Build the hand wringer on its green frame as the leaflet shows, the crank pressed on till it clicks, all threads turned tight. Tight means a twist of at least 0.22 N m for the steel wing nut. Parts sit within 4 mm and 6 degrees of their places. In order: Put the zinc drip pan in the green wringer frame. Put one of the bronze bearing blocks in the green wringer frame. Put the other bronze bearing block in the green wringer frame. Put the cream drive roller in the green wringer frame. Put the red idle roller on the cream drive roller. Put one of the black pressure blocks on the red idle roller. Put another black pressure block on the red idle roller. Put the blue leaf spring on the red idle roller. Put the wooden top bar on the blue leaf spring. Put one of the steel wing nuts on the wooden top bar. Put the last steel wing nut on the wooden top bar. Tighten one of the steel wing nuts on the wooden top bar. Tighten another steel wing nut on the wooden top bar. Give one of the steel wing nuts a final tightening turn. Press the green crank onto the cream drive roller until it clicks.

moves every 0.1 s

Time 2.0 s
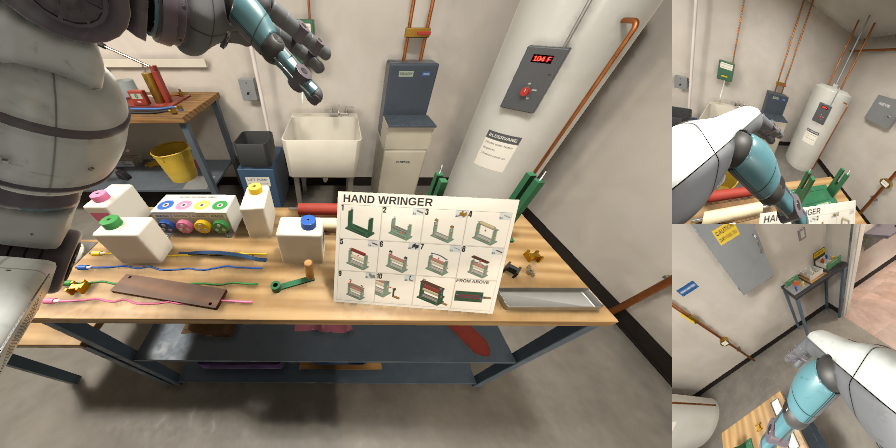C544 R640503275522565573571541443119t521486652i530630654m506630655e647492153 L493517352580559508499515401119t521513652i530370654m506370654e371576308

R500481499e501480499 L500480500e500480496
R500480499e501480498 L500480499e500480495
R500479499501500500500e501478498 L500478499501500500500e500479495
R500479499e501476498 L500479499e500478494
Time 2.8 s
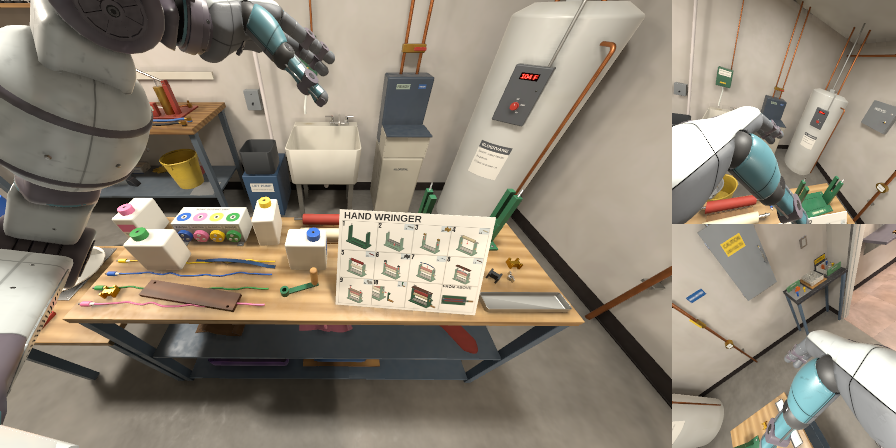C544 R641506284522564574571541443119t521486652i530630654m506630655e650493161 L494520360580559509499516401119t521513652i530370654m506370654e373579313

R500480500e501473498 L500480500e500478490
R500483500e502473499 L500483500e500480489
R500486501e502473499 L500487501e499482486
R500490502499500500500e502477500 L500493502499500500500e500487487
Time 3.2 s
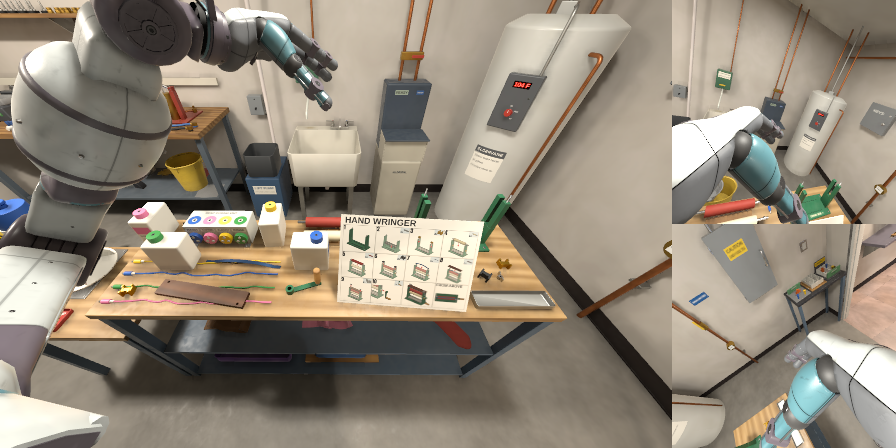C543 R642511292522564573571541443119t521486652i530630654m506630655e652493168 L496525369580559508498516401119t521513652i530370654m506370654e374581316

R500495503e501485502 L500498503e501494492
R500501503499500500500e501494503 L501503503499499500500e502500498
R501501502e500499501 Le502501501
L500498500500500500500
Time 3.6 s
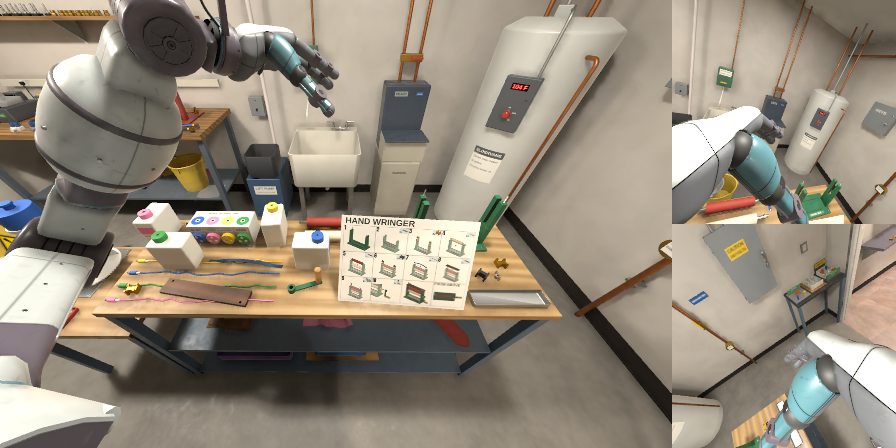C544 R643513295522566572571540442119t521486652i530630654m506630655e652490171 L496528372580559508499514401119t521513652i530370654m506370654e375583316

hold
hold
hold
B507496495
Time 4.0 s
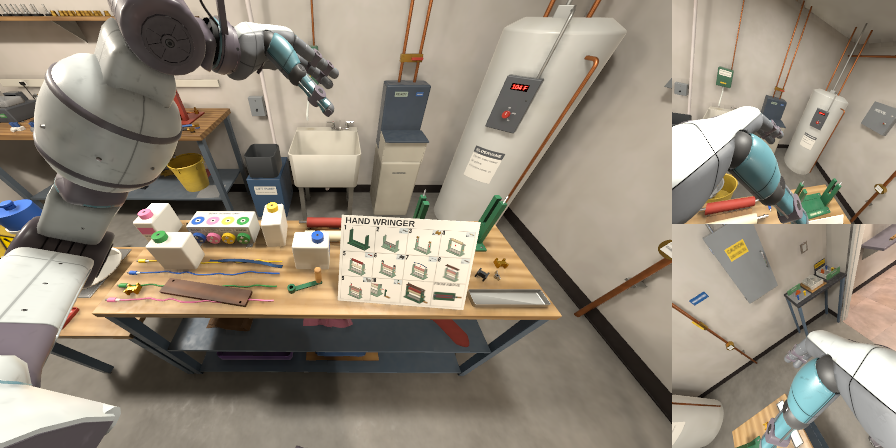C543 R643513295522565572571540442119t521486652i530630654m506630655e652490172 L496528372580559508499514401119t521513652i530370654m506370654e375582316

B518490487
B530483479
R506504507 B540477472
B548472467
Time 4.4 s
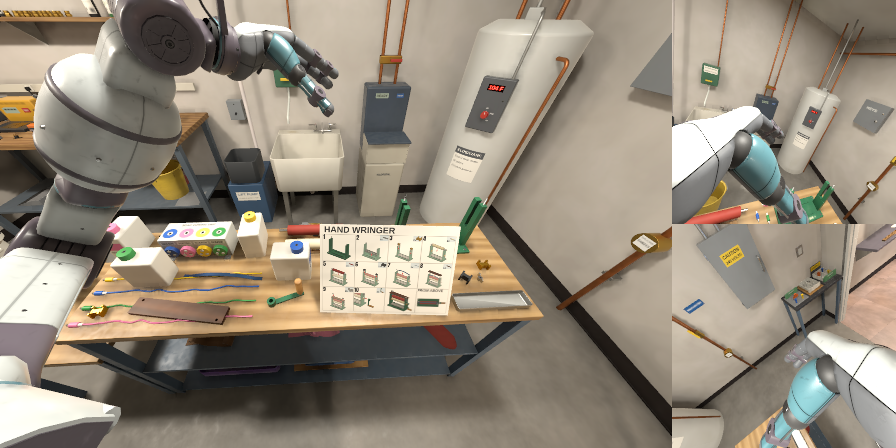C543 R643513295522565573571540442119t521486652i530630654m506630655e652490171 L496528372580559508499515401119t521514652i530370654m506370654e373583312

B552469464
B552469464
B548471466
R499498496500500500500 B542476470
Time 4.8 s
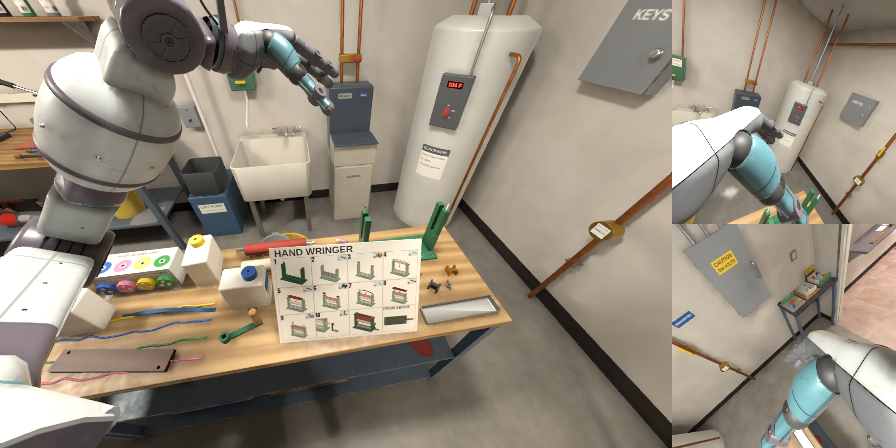C544 R643513295522566572571540442119t521486652i530630654m506630655e650490170 L496528372580559507499514401119t521514652i530370654m506370654e372582312

B533481477
B521488485
B509495493
hold
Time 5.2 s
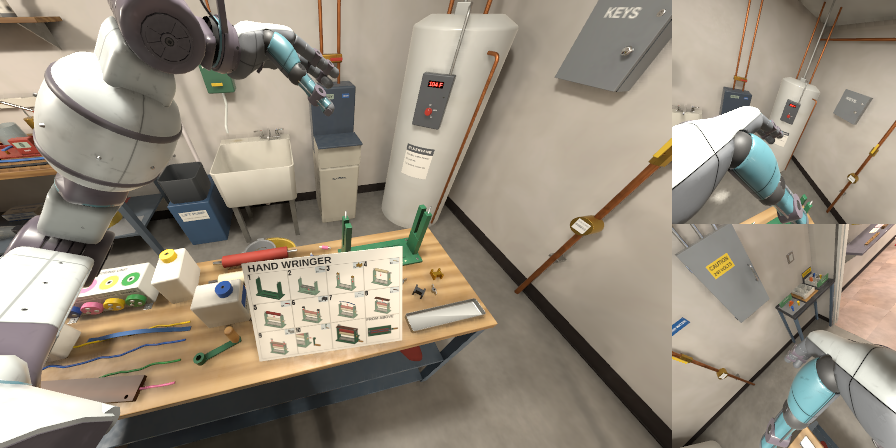C544 R643514295521566572571540442119t521486652i530630654m506630655e651490170 L496528372580560507499514401119t521514652i530370654m506370654e374582315

hold
hold
hold
hold
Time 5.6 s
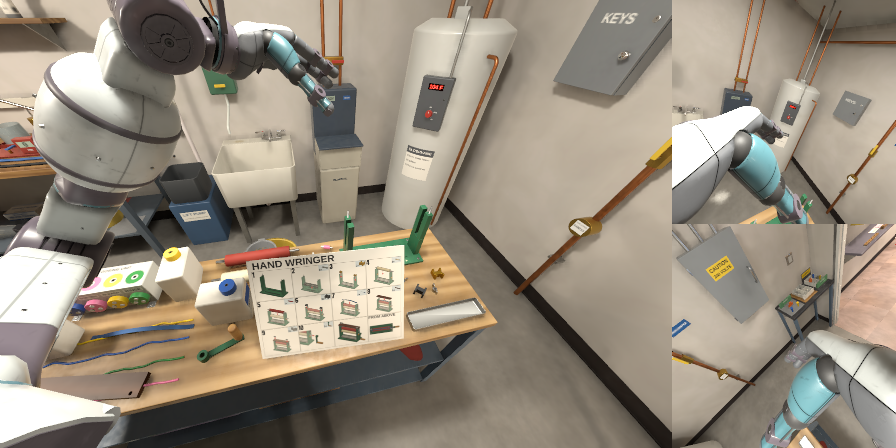C543 R643513295522565572571540442119t521486652i530630654m506630655e653490172 L496527372580559508499515401119t521514652i530370654m506370654e375582316

hold
hold
hold
hold
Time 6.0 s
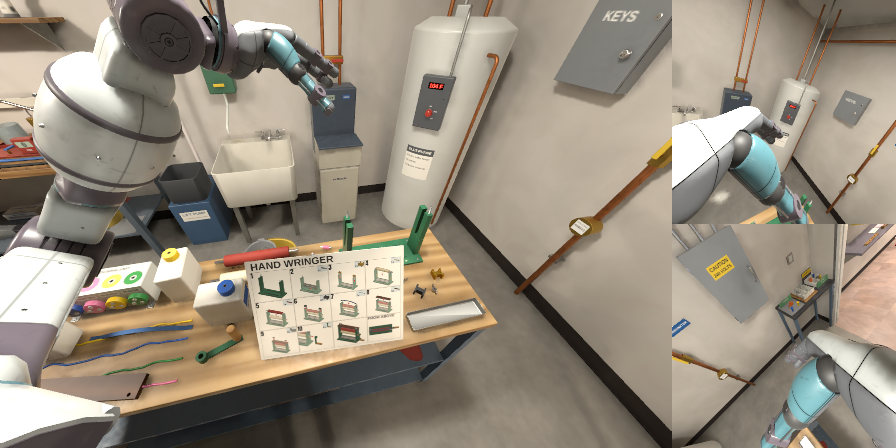C543 R643513295522565572571540442119t521486652i530630654m506630655e652490171 L496527372580559508499515401119t521514652i530370654m506370654e375582316

hold
hold
Ri502500500m501500500
Ri503500500m502500500
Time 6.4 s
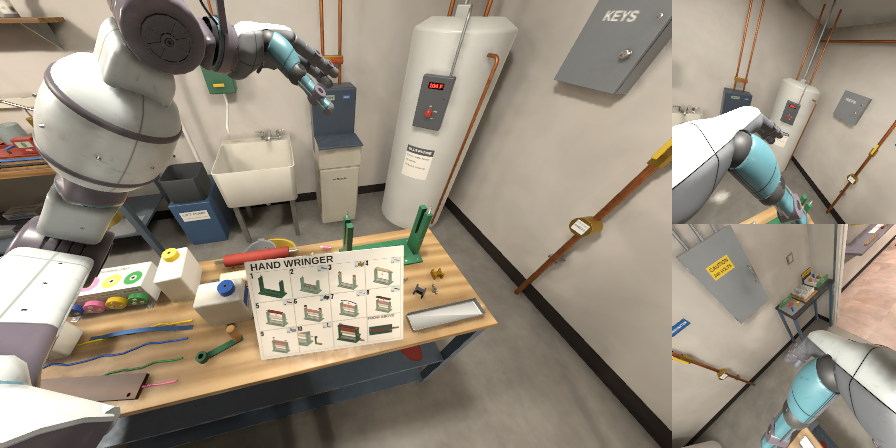C544 R643513295522566572571540442119t521486652i531629654m506630655e652490171 L496527372580559508499514401119t521514652i530370654m506370654e375582316

Ri503500500m503500500
hold
hold
hold
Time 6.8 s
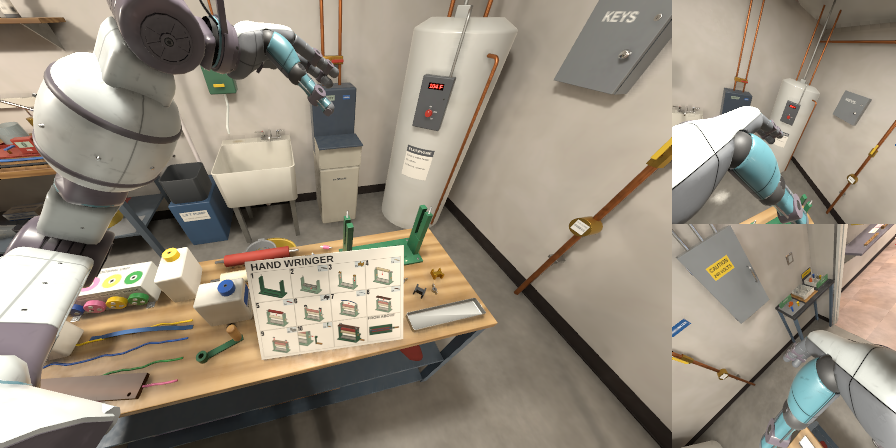C543 R643513295522565572571540442119t521486652i533629654m509630655e652490171 L496527372580559508499515401119t521514652i530370654m506370654e375582316

hold
hold
R499501501500500501500
R497505504500499502500
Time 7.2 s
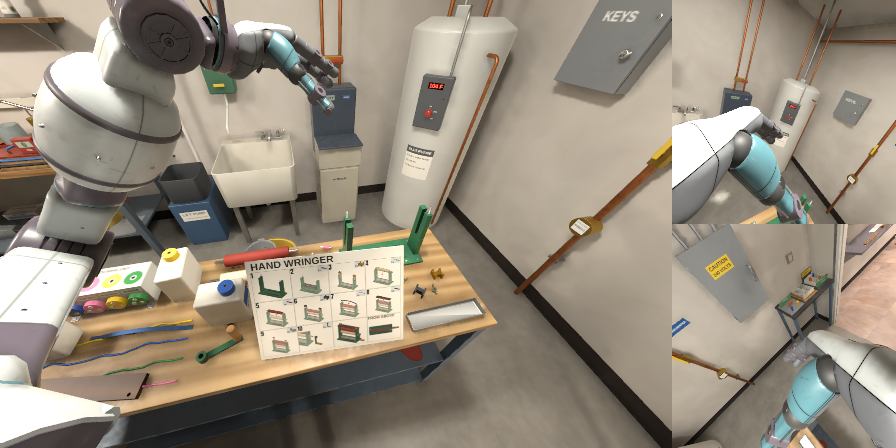C544 R643513296521566572571541442119t521486652i533629654m509630655e652490172 L496527372580559508499515401119t521514652i530370654m506370654e375582316

R494511508500498505500e504503504
R490517513501497508500e505504506
R486523517501495511500e507507509
R482528519501494514500e508509512
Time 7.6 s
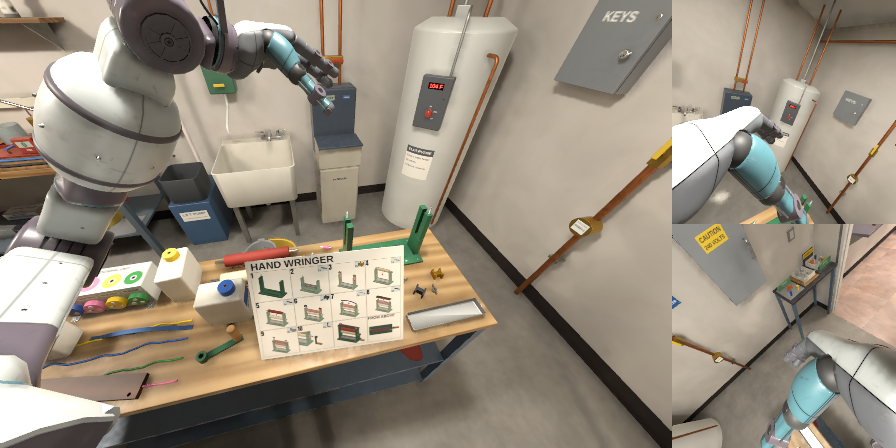C544 R637522302508567574568550447119t521486652i533629654m509630655e655492175 L496527372580559508499515401119t521514652i530370654m506370654e375582316

R477532521501495517500e511511514
R472535523501495520500e512514517
R467538525502495523500e513517518
R462540525502495526500e514520519
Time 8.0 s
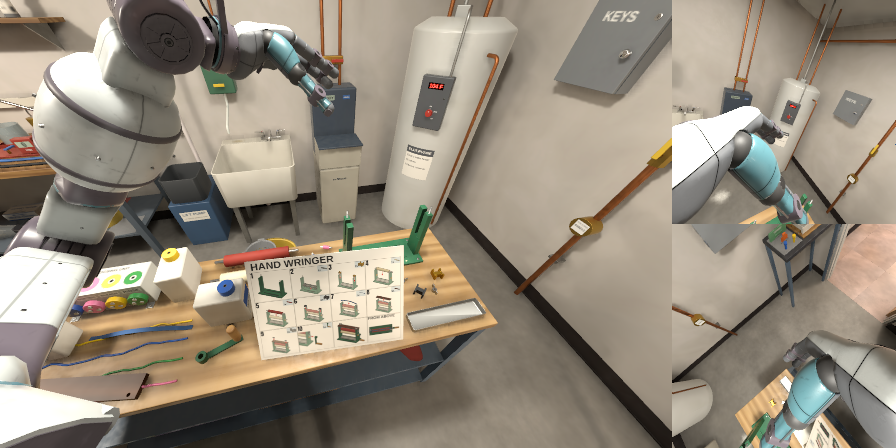C544 R623538312483564575552570452119t521486652i533629654m509630655e659497182 L496527372580559508499514401119t521514652i530370654m506370654e375582316

R457538524502497529500e515523519
R454538522501499532500e515526521
R452535521500501535500e515531521
R452530521500503537500e514534520
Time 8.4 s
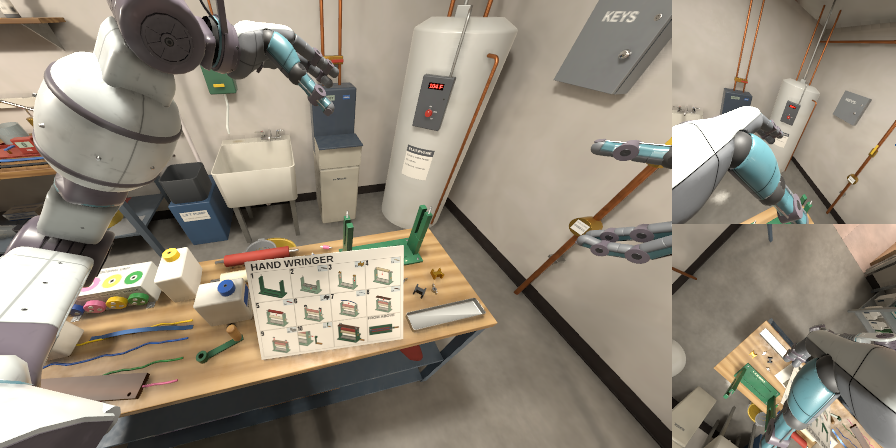C543 R601553322456548576513587453119t521486652i533629654m509630655e665507191 L496527372580559508499515401119t521514652i530370654m506370654e375582316

R453527522498506539500e514536520
R457522522497509540500e512538519
R463520522495513541500e511542515
R470518523493516541500e509543514
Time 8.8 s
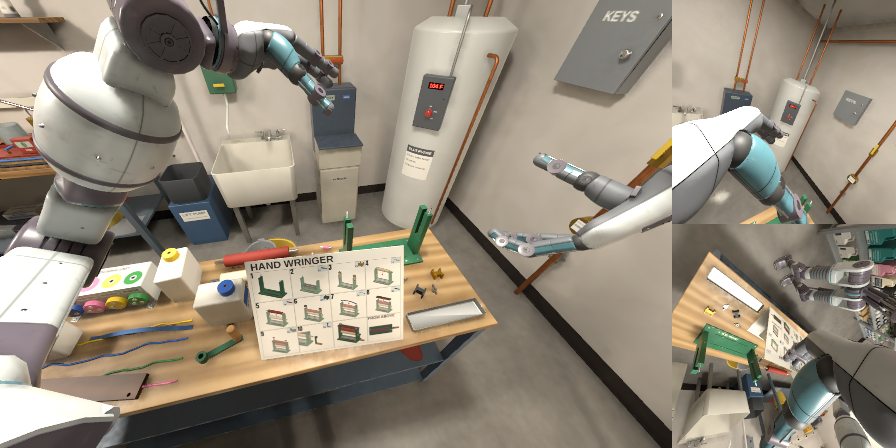C544 R583562332448523582455574451119t521486652i533629654m509630655e670522199 L496527372580559508499514401119t521514652i530370654m506370654e375582316

R478517525492518541500e507545512
R487520526489521540500e505547508
R495524526487524539500e503547507
R503527526485525538500e501544503
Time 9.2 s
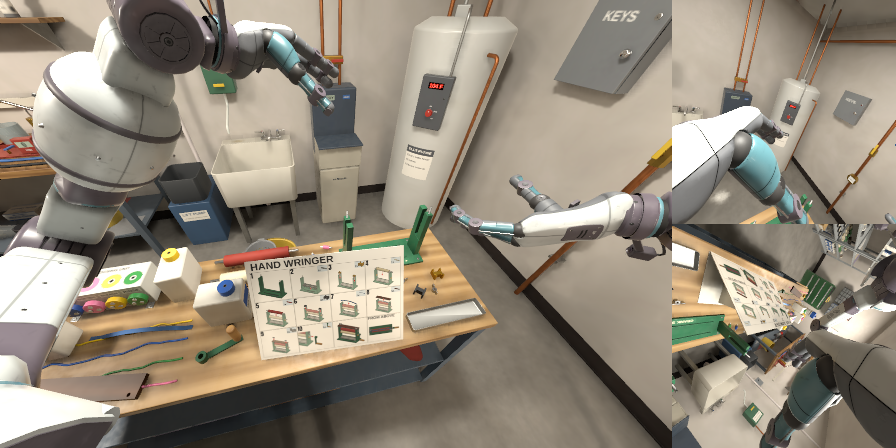C544 R579571343468513594410525466119t521486652i533629654m509630655e673542203 L496527372580559508499515401119t521514652i530370654m506370654e375582316

R509532523483526537500e499543501
R514538519481527535500
R518541516479527533500
R519541511479526530500
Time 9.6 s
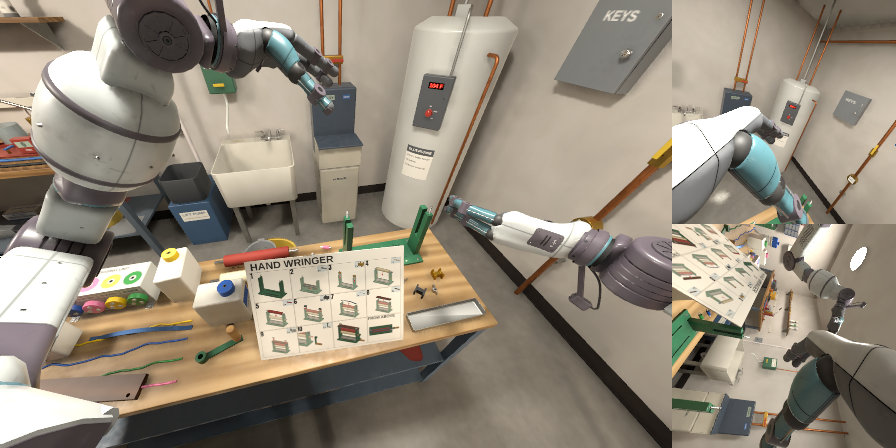C544 R587587351495533594404471505119t521486652i533629654m509630655e672559202 L496527372580559508499515401119t521514652i530370654m506370654e375582316

R518545504478525528500
R516547498477524526500e493530491
R513547493477523524500e492529491
R509547488477521522500e492527491
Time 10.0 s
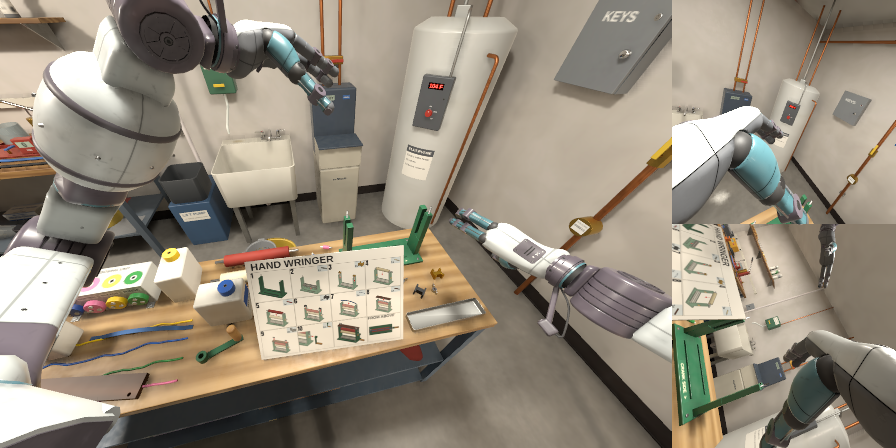C543 R594609349507563577430448549119t521486652i533629654m509630655e669572199 L496527372580559508499515401119t521514652i530370654m506370654e375582316

R506547484478519520500e492524491
R504543482479517517500e493520491
R501539479480515515500e493517492
R498537477481512513500e493515492
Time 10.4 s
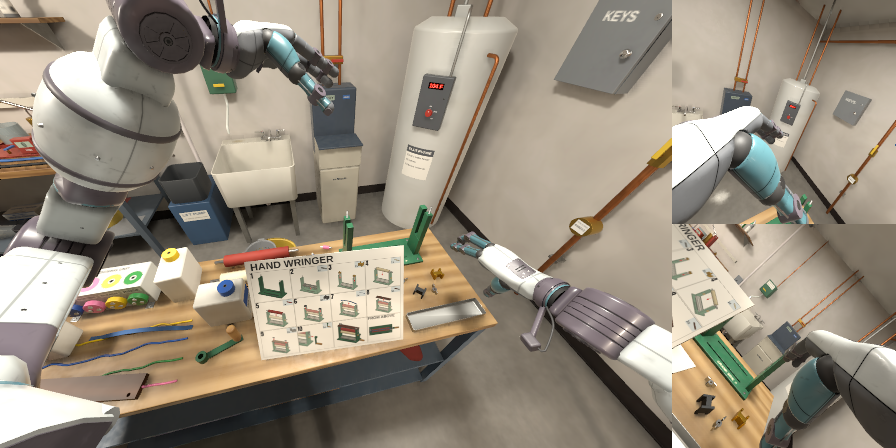C544 R595629339504585552459454579119t521486652i533629654m509630655e665581195 L496527372580559508499514401119t521514652i530370654m506370654e375582316

R497532478482510511500e494513493
R496526480485509510500
R495523481487508508500
R495517485489506506500e497507497
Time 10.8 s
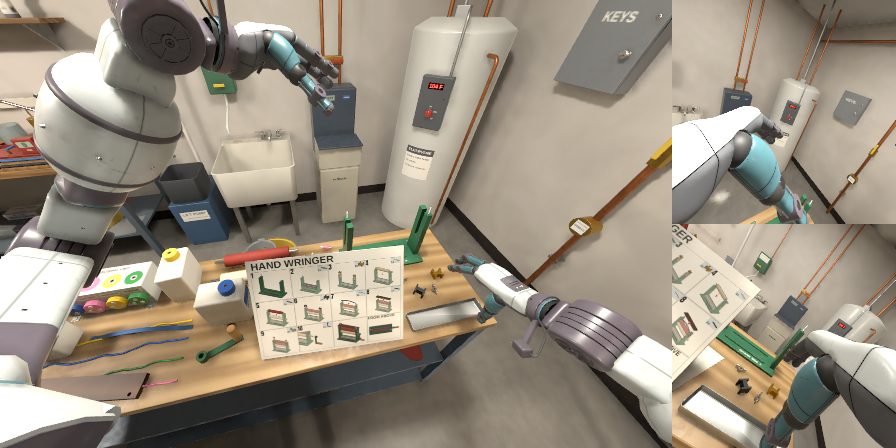C543 R593641330497595532475468591119t521486652i533629654m509630655e663587192 L496528372580559508499515401119t521514652i530370654m506370654e375582316

R496512489492503504500e498505498
R498508493495502503500
R500504496
R500500499
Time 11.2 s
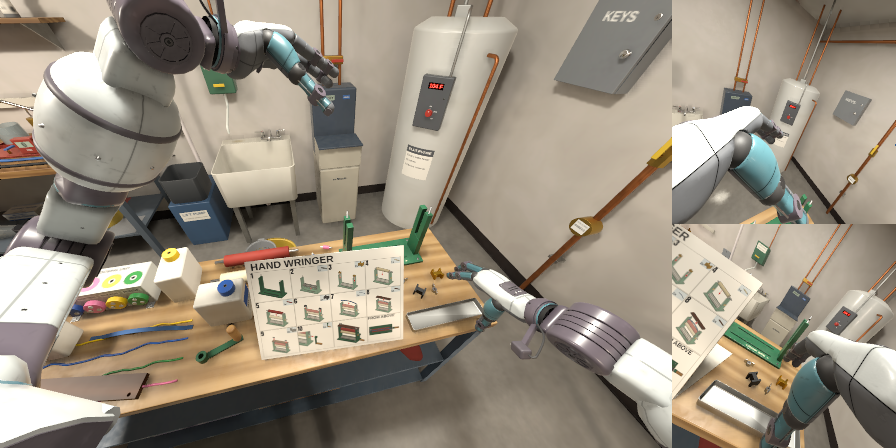C544 R592643327494596526479473594119t521486652i533629654m509630655e662588191 L496527372580559508499515401119t521514652i530370654m506370654e375582316

hold
hold
R499514504495500499500t500503501i500494501m500497500
R498530509491500498500t500506501i500490501m500493500
R498541513488500497500t500509501i500489500m500490500
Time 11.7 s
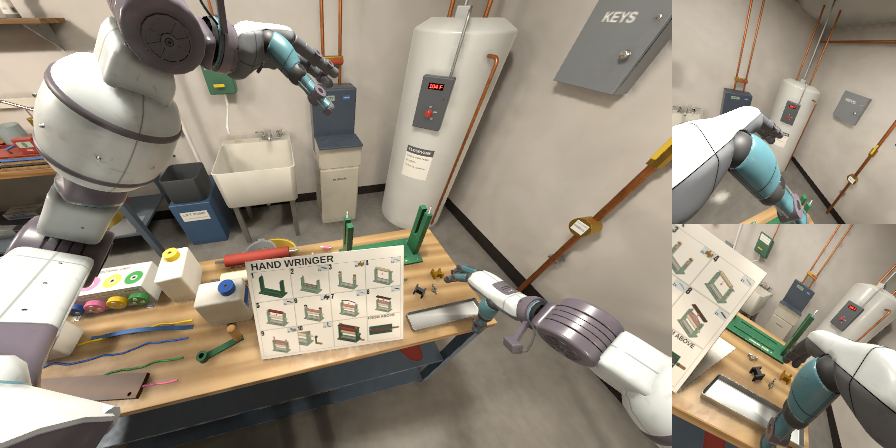C543 R592650329496598520479480596115t521489653i533623655m509627654e661592196 L496527372580559508499515401119t521514652i530370654m506370654e375582316

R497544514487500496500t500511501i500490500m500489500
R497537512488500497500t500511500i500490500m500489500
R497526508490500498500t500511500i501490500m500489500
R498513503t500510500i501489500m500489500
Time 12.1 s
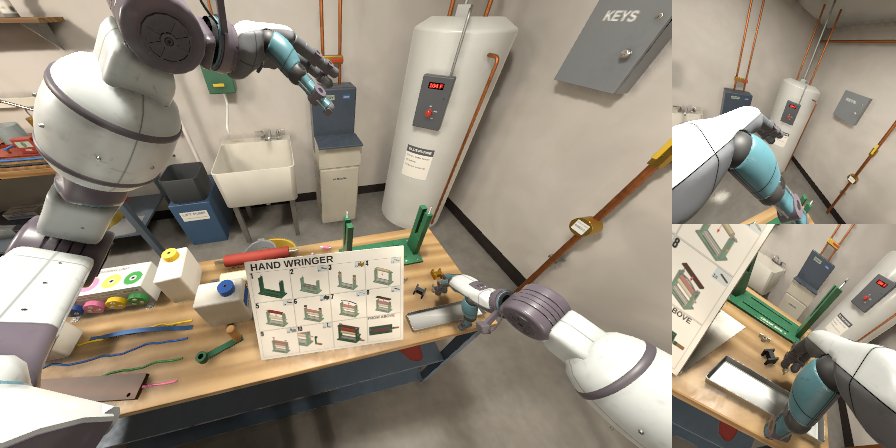C544 R591666332500600502478498598087t522503653i533610655m509613654e656605207 L496527372580559508499514401119t521514652i530370654m506370654e375582316

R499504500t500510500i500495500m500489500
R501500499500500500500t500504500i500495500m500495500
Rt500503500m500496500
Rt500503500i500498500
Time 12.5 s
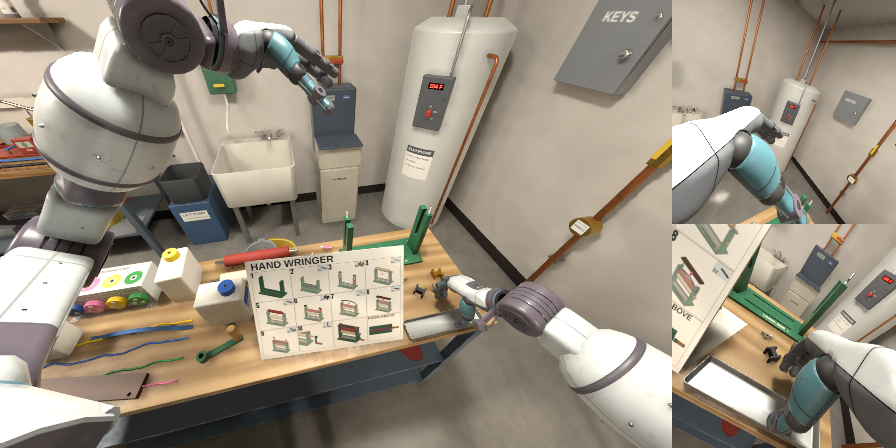C543 R591667333500600501478499598071t522511653i534602655m509604655e655606208 L496527372580559508499515401119t521514652i530370654m506370654e375582316

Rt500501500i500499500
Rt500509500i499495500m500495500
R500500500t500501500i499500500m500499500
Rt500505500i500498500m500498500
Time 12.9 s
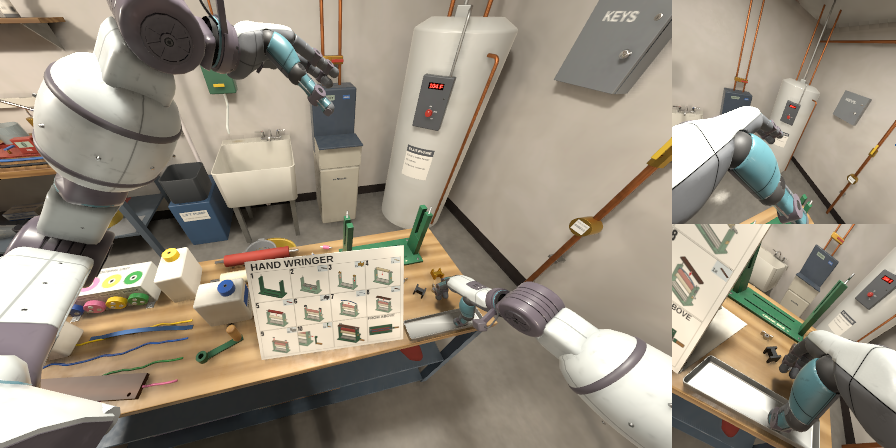C544 R591667333500600501478499598062t522517654i533599655m509600655e655606208 L496527372580559508499515401119t521514652i530370654m506370654e375582316

Rt500497500i501503500m500502500
hold
Ri500502500
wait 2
R496498493t500498500i500502500m500502500
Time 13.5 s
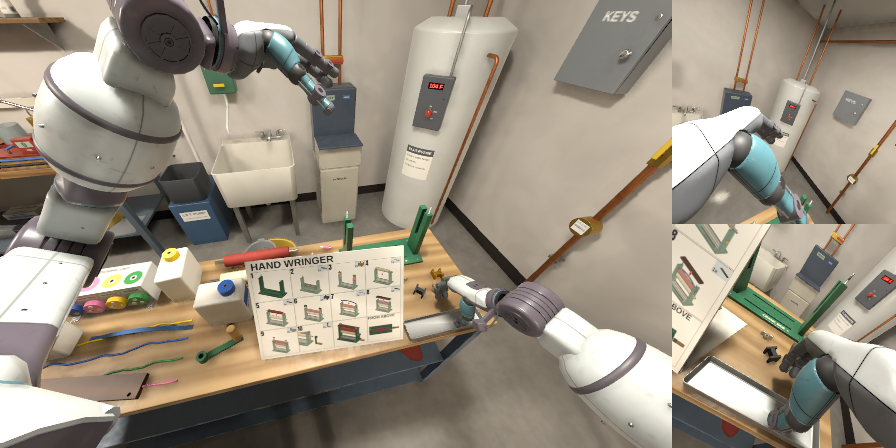C544 R591667332500600501478499598067t522514654i534602655m509602655e655606208 L496527372580559508499515401119t521514652i530370654m506370654e375582316

R493496485t500496500i500503500m500504500
R493495483t500497500i500503500
R494496485
R496498491
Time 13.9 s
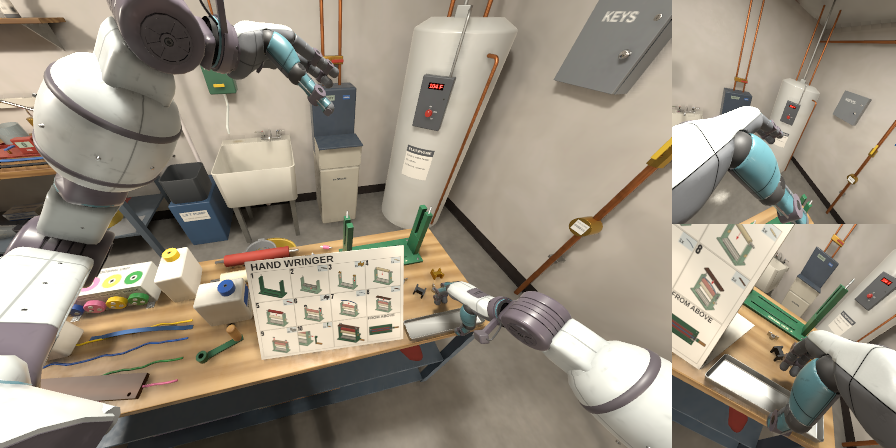C543 R588665326500600501478499598073t521511654i534605655m509605655e657603204 L496527372580559508499515401119t521514652i530370654m506370654e375582316

hold
hold
hold
hold
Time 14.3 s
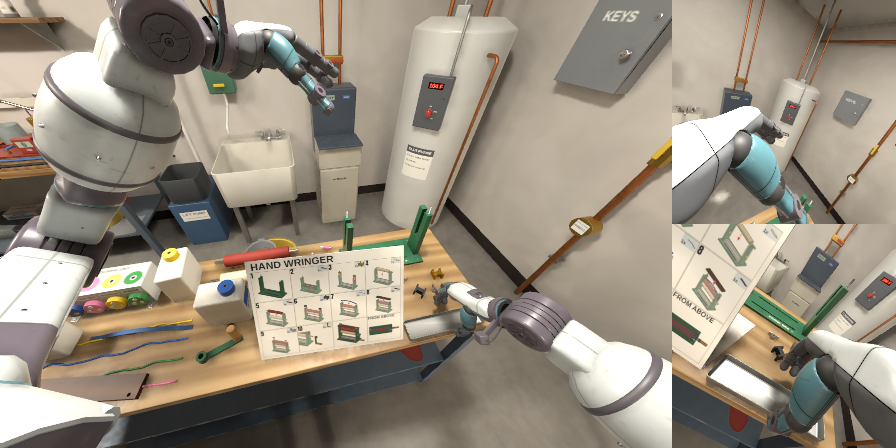C544 R588665326500600501478499598073t521511654i534605655m509605655e657603204 L496527372580559508499514401119t521514652i530370654m506370654e375582316

R500510500500500501500
R499521500
R499523500
R500517500t500501500i500498500m500498500
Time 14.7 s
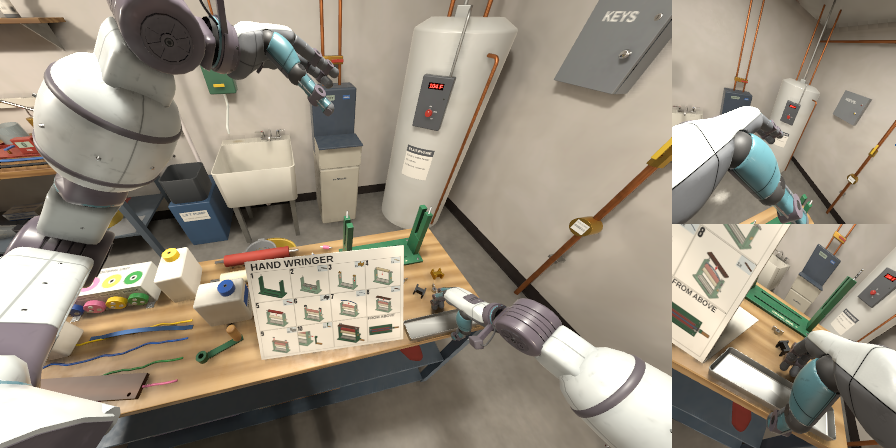C544 R587673326499600501478499598073t521511654i534605655m509605655e655606203 L496527372580559508499515401119t521514652i530370654m506370654e375582316

R500514500t500504500i500495500m500495500
R500512500i500498500m500498500
R500507500t500500499m500499500
Rt500502500i500499500m500498500
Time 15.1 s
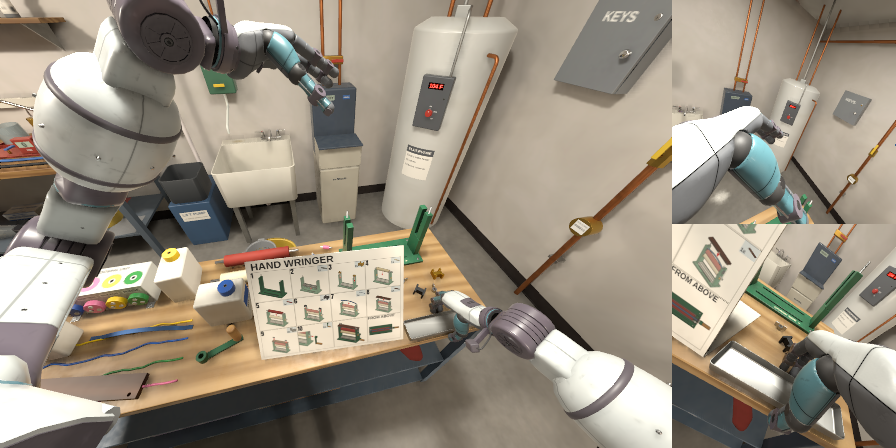C544 R587677326499600501478499598068t522514653i534602655m509602655e653608202 L496527372580559508499515401119t521514652i530370654m506370654e375582316

Rt500504500i500497500m500497500
Rt500501500i500499500m500499500
Rt500503500i500496500m500497500
Rt500504500i500495500m500495500
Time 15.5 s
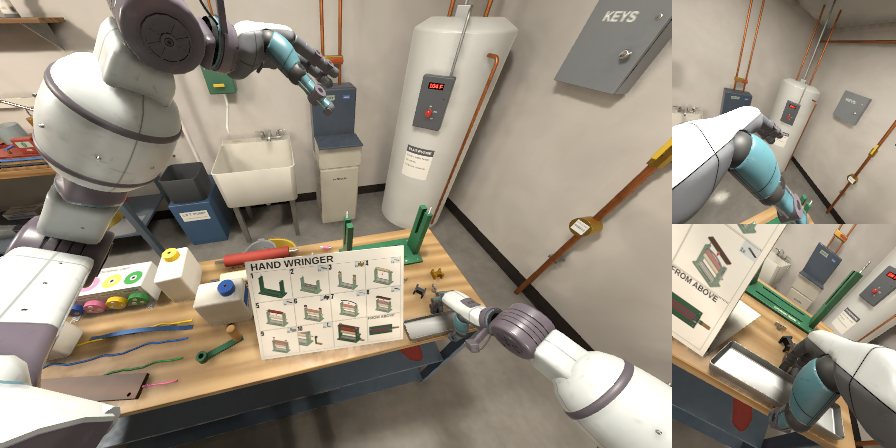C544 R587677326499600501478499598061t522517653i534599655m509599655e653608202 L496527372580559508499515401119t521514652i530370654m506370654e375582316

Ri500495500
Rt500504500i500495500m500495500
Rt500504500i500501500m500495500
Rt500499500m500499500
Rt500505499i500497499m500498499
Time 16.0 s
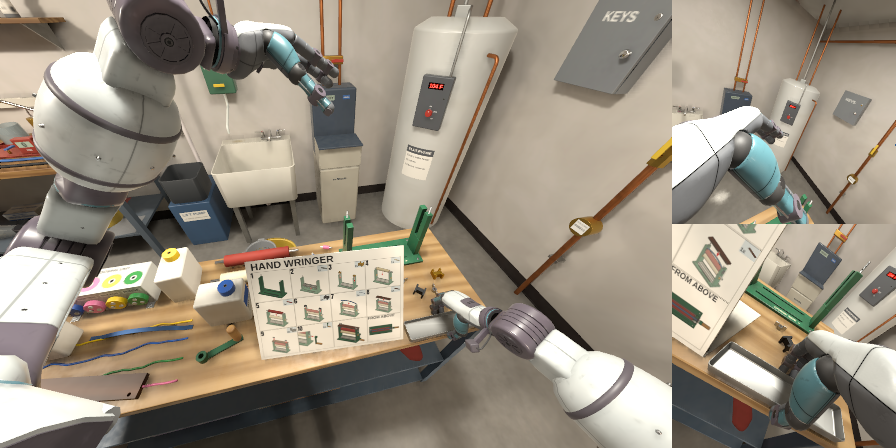C544 R587677326499600501478499598055t522520653i534596655m509594655e653608202 L496527372580559508499515401119t521514652i530370654m506370654e375582316

Rt500511498i500493499m500496498
Rt501516498i499491499m500493498
R500499500t501514498
R500493500t501515498i499492499m500492498
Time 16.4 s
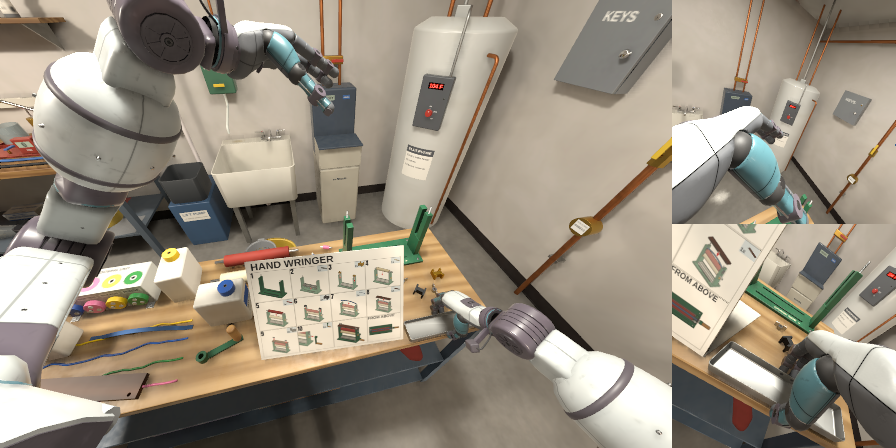C544 R587677326499600501478499598051t522522653i533594654m509594654e653608202 L496527372580559508499515401119t521514652i530370654m506370654e375582316

R500487500
R500485500
R500486500
R500491500
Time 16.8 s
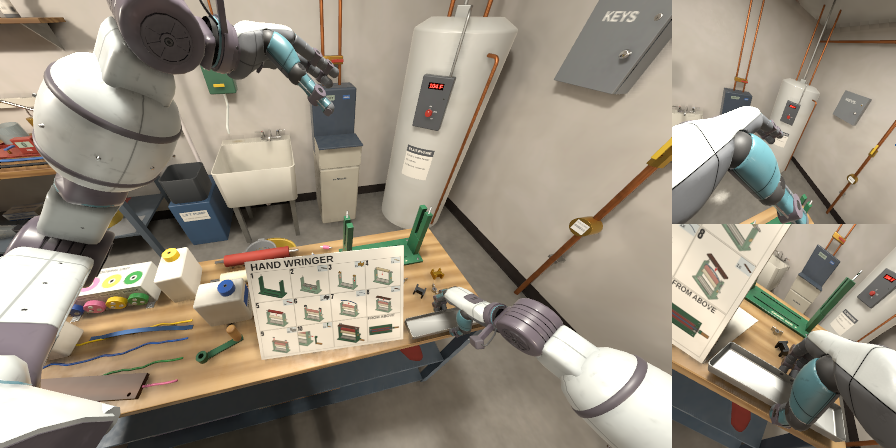C544 R588671326499600501478499598051t522522653i534593654m509593654e655606203 L496527372580559508499515401119t521514652i530370654m506370654e375582316

hold
hold
hold
R502493513499504501500
R502486527498508502500
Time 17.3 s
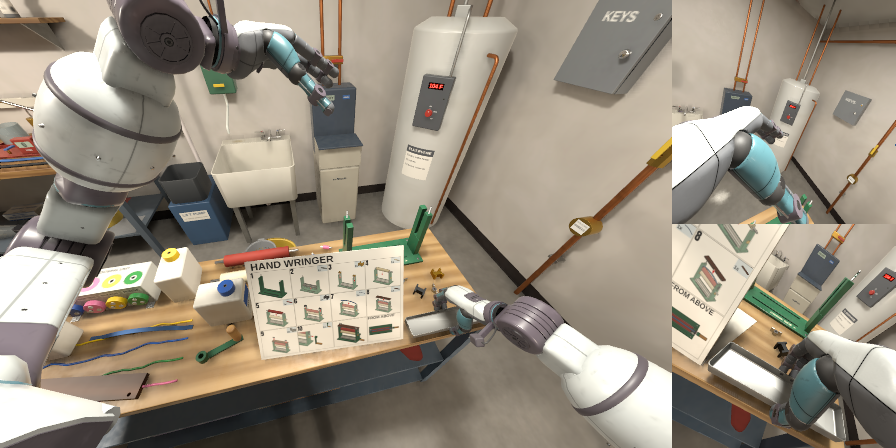C543 R588670328499600500480499598051t522522653i534593654m509593654e654607205 L496527372580559508499515401119t521514652i530370654m506370654e375582316

R497481539497511504500
R490480543497513504500
R482478544497514504500
R475479542498513504500
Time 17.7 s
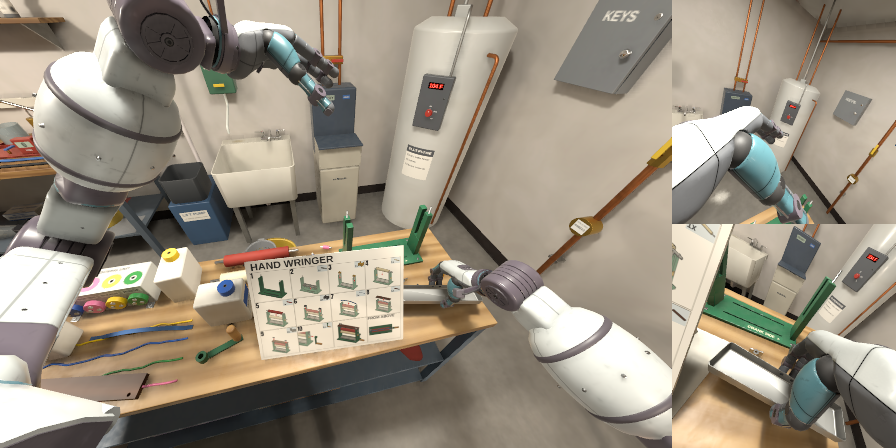C544 R584661345492600497499503600051t522522653i534593654m509593654e645619221 L496527372580559508499514401119t521514652i530370654m506370654e375582316

R472480540498513504500
R470482540498513504500
R469484540498512504500
R469486541498511504500
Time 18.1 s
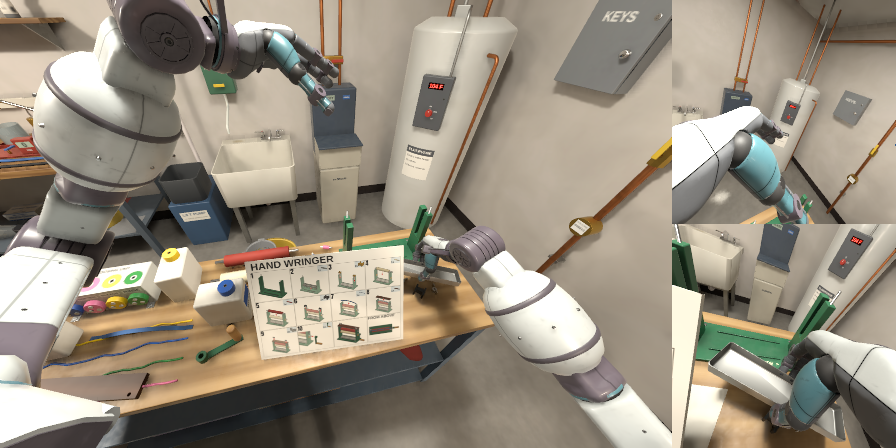C543 R571654363484599495518508598051t522522653i534593654m509593654e630630243 L496527372580559508499515401119t521514652i530370654m506370654e375582316

R470488541498510504500
R470490541498509503500
R470492542499508503500
R470494543499506503500
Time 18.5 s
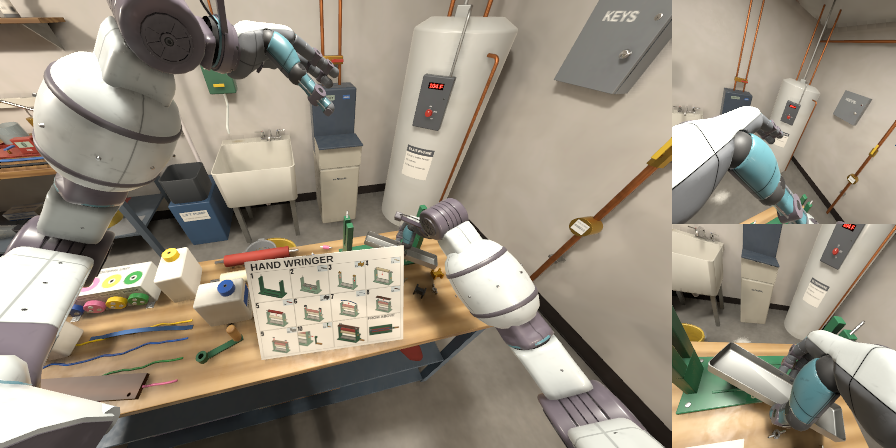C544 R557649381478597494530513594051t522522653i534593654m509593654e614633264 L496527372580559508499515401119t521514652i530370654m506370654e375582316

R469496542500502503500
R468497540501497502500
R471501536501491501500
R477504532502486499500
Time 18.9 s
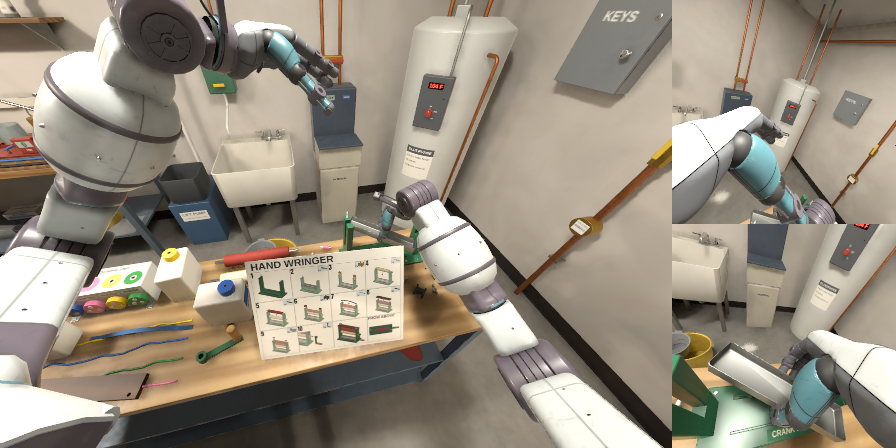C544 R543648398475596492526515595051t522522653i534593654m509593654e600631280 L496527372580559508499515401119t521514652i530370654m506370654e375582316

R486508526504483498500
R492511520505482497500
R497514515505483495500e505491507
R500516512505484494500
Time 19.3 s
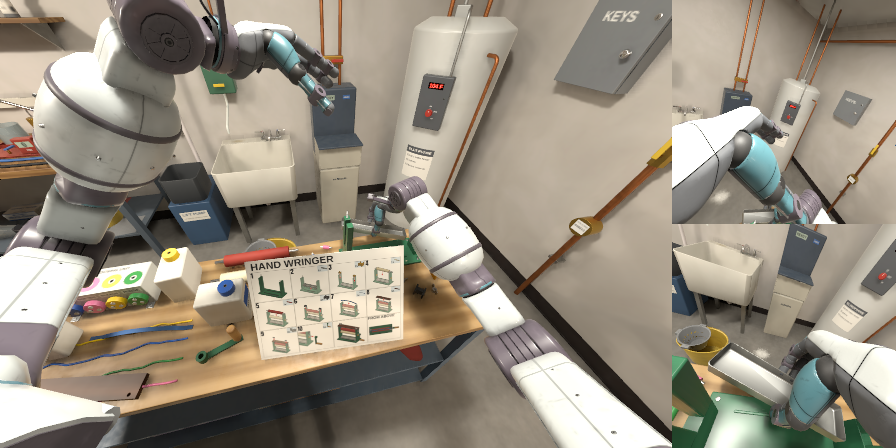C544 R539653407483598491502510600051t522522653i534593654m509593654e598626287 L496527372580559508499515401119t521514652i530370654m506370654e375582316

R504519509506484493500
R507520506506485493500
R508517503505488495500
R507513502503491496500
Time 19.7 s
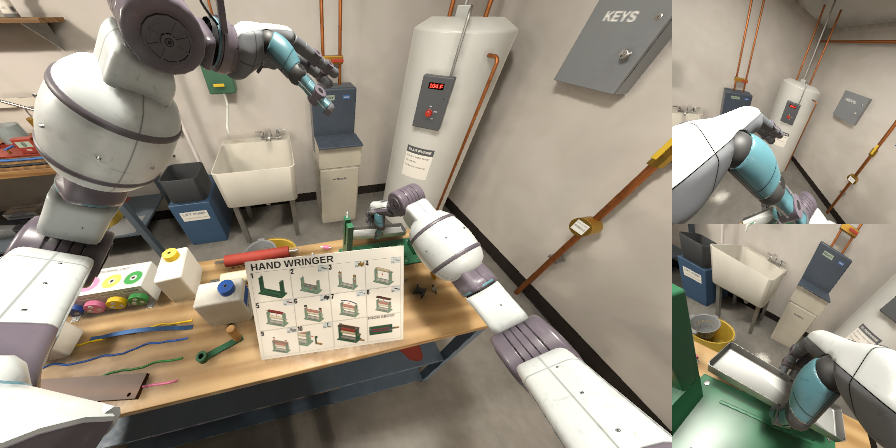C544 R541661411494600496481503598051t522522653i534593654m509593654e601624287 L496527372580559508499515401119t521514652i530370654m506370654e375582316

R505508500502495497500
hold
hold
hold
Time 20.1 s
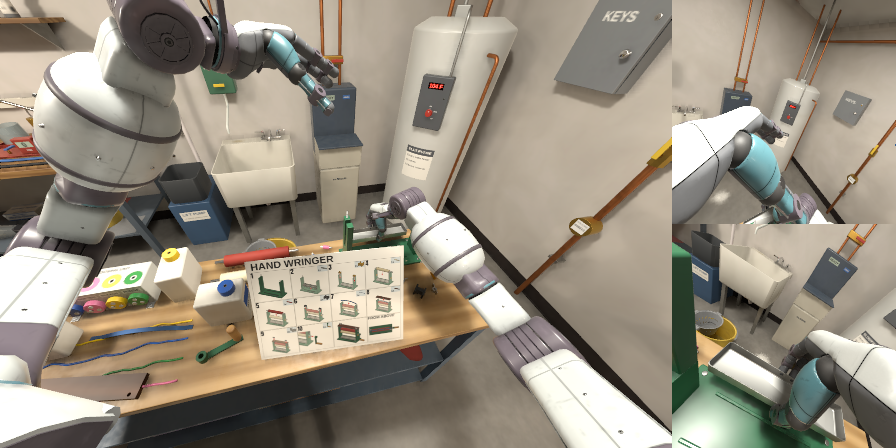C544 R543663411497600497477502597051t522522653i534593654m509593654e602624287 L496527372580559508499515401119t521514652i530370654m506370654e375582316

R502502496502501500500
R504504490505501499500
R506507482
R505508476502500500500
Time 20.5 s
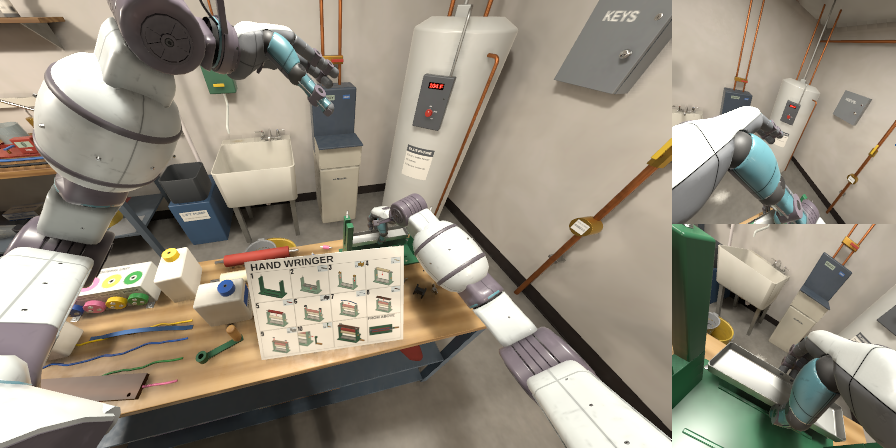C544 R544665407498600502478498597051t522522653i534593654m509593654e605627281 L496527372580559508499514401119t521514652i530370654m506370654e375582316

R506510473
R505512473
R505513478
R503513484
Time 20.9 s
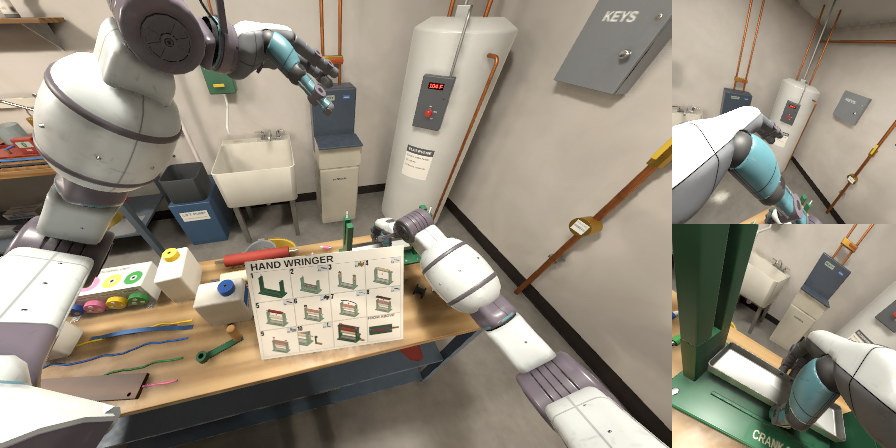C543 R546670396498600503478497597051t522522653i534593654m509593654e610632271 L496527372580559508499515401119t521514652i530370654m506370654e375582316

R502512492
R500510497
R500506500
R500502500
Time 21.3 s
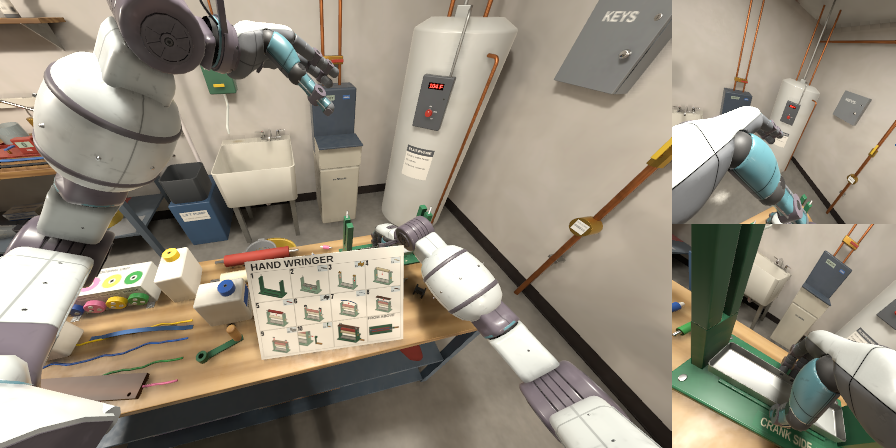C544 R547674394498600503478497597051t522522653i533593654m509593654e611633268 L496527372580559508499515401119t521514652i530370654m506370654e375582316

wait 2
R500501500
R499500500t501512499i500494500m500495500
Rt500504500i500498500m500498500
R499500500500500501500t500499500i500501500m500501500
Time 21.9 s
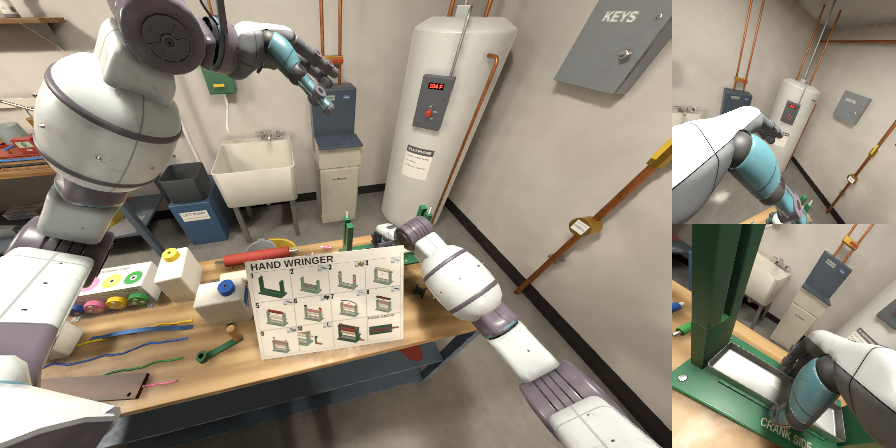C543 R547673394498600503478497597052t522520653i534593655m509593654e611633268 L496527372580559508499515401119t521514652i530370654m506370654e375582316

hold
R500500500500500500500i500501500m500501500
Rt500499500i500501500m500501500
Rt500497500i500503500m500503500
Rt500493500i500507500m500507500
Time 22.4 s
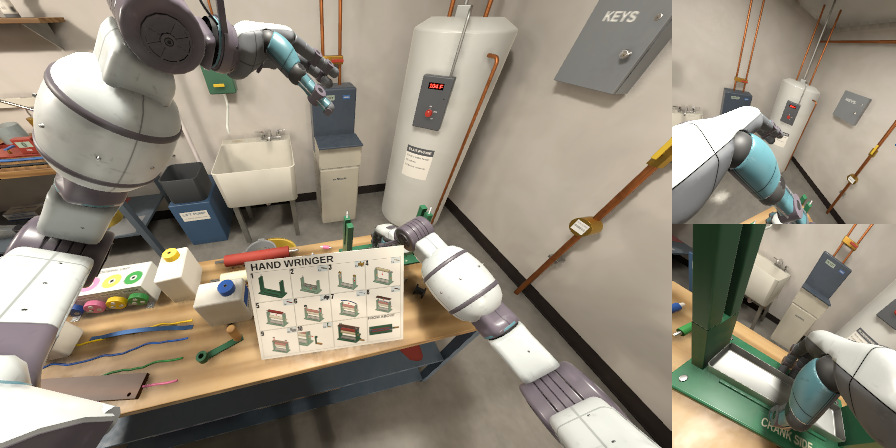C544 R547674394497600503478496597056t522519653i534596655m509596654e611633268 L496527372580559508499515401119t521514652i530370654m506370654e375582316

Rt500494500
Rt500497500
hold
hold
R500498500
